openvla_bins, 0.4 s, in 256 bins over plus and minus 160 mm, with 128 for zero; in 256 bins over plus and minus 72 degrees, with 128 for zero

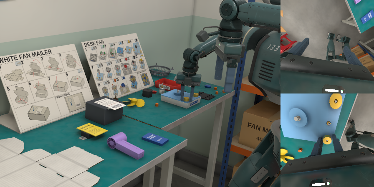R 219 22 1924, -7 94 34, 97 14 -19, 31. L 240 -35 1180, -8 94 33, -4 -33 94, 110. Base. Camera 679, 8 -94 -33

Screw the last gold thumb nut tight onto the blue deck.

128 128 128 134 48 99 73 128 128 128 128 128 128 255 128 128 128
